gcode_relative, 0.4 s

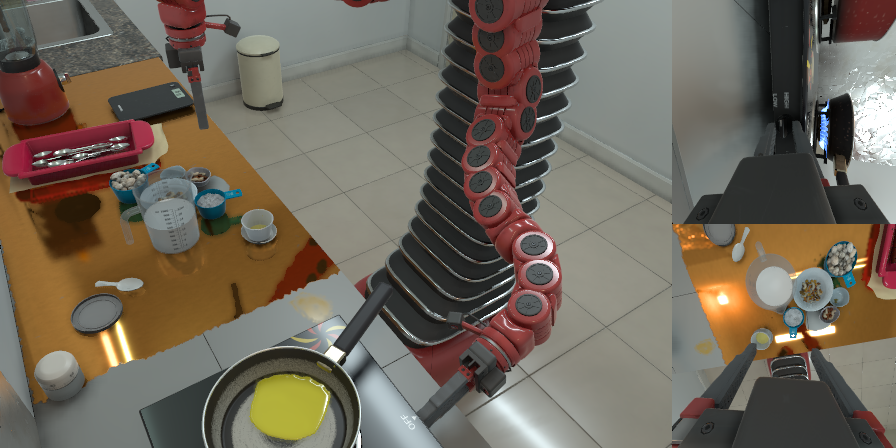R 647 -66 276, 0 0 -100, -28 -96 0, 80. L 589 586 58, 95 9 -31, 31 7 95, 24. Camera 907 871 799, -39 -65 -66, -85 52 0

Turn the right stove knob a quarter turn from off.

T1 G91 G1 X0.2 Y0.6 Z-0.2
T2 G91 G1 X-38.0 Y-5.0 Z7.6 A-0.1 B-0.4 C0.0 S42.1
